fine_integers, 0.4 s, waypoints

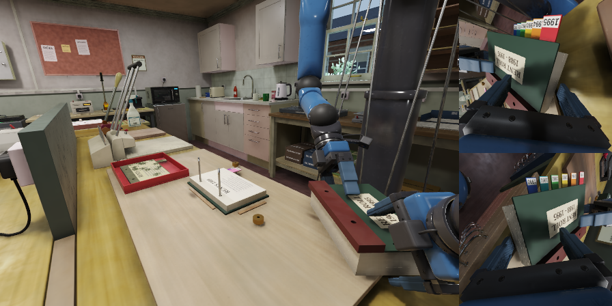R 366 111 63, 39 55 -74, 42 61 67, 94. L 461 248 65, -38 -56 -73, 41 60 -68, 94. Base. Camera 830 349 321, -52 -80 -30, -83 55 -3
36642,11099,6281,8114,26181,10134,9400,46141,24842,6534,-8083,-26163,10285,9400,0,0,0

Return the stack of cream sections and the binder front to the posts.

37269,11987,6519,8108,26162,10139,9400,45430,23801,6553,-8097,-26198,10241,9400,2,-79,9
